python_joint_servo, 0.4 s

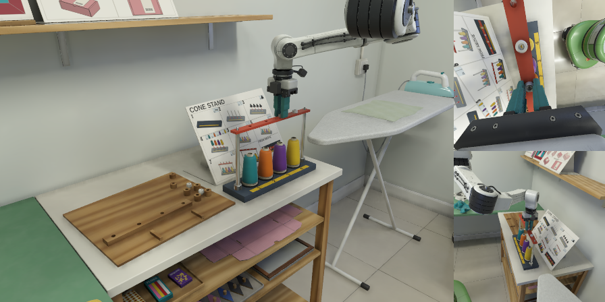R joints 99 84 -107 127 75 -80 -40, 639 -289 1046, 0 0 -100, -94 33 0, 18. Torso joints 583. Base. Camera 218 852 1396, 45 -81 -38, -88 -48 -2
arm.servo_j([1.719, 1.466, -1.866, 2.222, 1.307, -1.404, -0.692])
arm.gripper.move(0.018)
torso.move(0.583)
base.move(0.000, 0.000, 0.000)

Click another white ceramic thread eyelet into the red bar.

arm.servo_j([1.722, 1.468, -1.864, 2.229, 1.307, -1.406, -0.689])
arm.gripper.move(0.030)
